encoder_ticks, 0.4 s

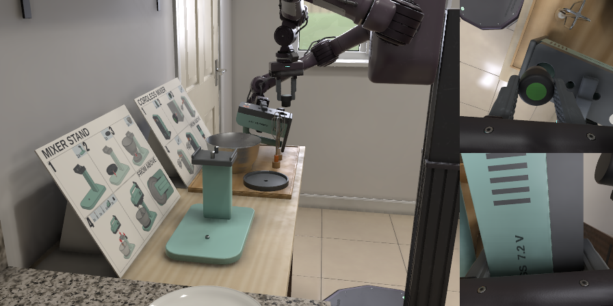R joints 59 28 -85 53 -59 72 84, 488 -35 133, -30 95 -5, -21 -2 98, 70. L joints 112 3 -109 97 -69 21 117, 408 -55 216, -4 0 -100, 92 39 -4, 38. Torso joints 839. Base. Camera 138 1543 530, 27 -91 -31, -96 -28 0
2718,2371,1082,2646,1382,2869,3005,70,3318,2077,807,3150,1261,2290,3381,38,839,0,0,2048

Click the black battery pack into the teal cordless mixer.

2714,2305,1003,2532,1377,2967,3079,60,3296,2072,788,3132,1274,2272,3367,28,840,0,0,2048
